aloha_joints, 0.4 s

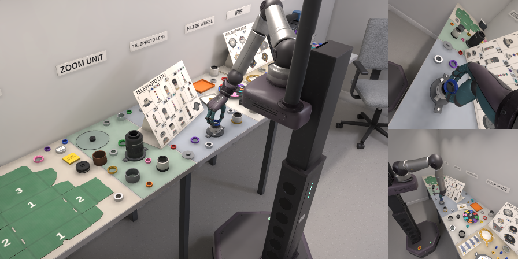R joints 44 78 24 105 34 19 -150, 386 -5 68, -1 1 -100, 17 99 1, 37, tips 15 21 124, 23 72 126, 6 73 125, -10 43 56, -22 42 51. Torso joints 909. Base. Camera -541 1182 1056, 55 -61 -57, -73 -69 3
[0.768, 1.364, 0.412, 1.835, 0.595, 0.325, -2.612, 0.38, 0.015, 0.021, 0.124, 0.023, 0.072, 0.126, 0.006, 0.073, 0.125, -0.010, 0.043, 0.056, -0.022, 0.042, 0.051, 0.909, 0.000, 0.000, 0.000]

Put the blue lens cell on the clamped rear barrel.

[0.770, 1.400, 0.411, 1.809, 0.588, 0.321, -2.619, 0.23, 0.016, 0.034, 0.121, 0.023, 0.065, 0.124, 0.006, 0.066, 0.123, -0.011, 0.043, 0.056, -0.022, 0.042, 0.051, 0.909, 0.000, 0.000, 0.000]
